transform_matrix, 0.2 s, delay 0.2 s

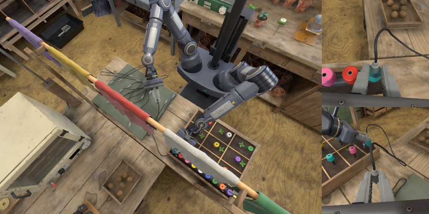R 531 -109 240, 56 67 -49, 76 -65 -1, 11. L 679 128 137, 76 -14 -64, -18 -98 0, 20. Base. Camera 784 155 1018, -27 -26 -92, -59 80 -5
right matrix: 0.323 0.763 0.560 0.531 0.372 -0.646 0.667 -0.109 0.870 -0.007 -0.492 0.240; gripper: 0.011
left matrix: 0.627 -0.179 0.758 0.679 -0.116 -0.984 -0.136 0.128 0.770 -0.002 -0.638 0.137; gripper: 0.020
base: 0.000 0.000 0.000

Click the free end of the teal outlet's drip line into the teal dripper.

right matrix: 0.323 0.763 0.559 0.532 0.372 -0.646 0.667 -0.109 0.870 -0.007 -0.492 0.240; gripper: 0.000
left matrix: 0.621 -0.178 0.763 0.667 -0.114 -0.984 -0.137 0.131 0.775 -0.002 -0.631 0.153
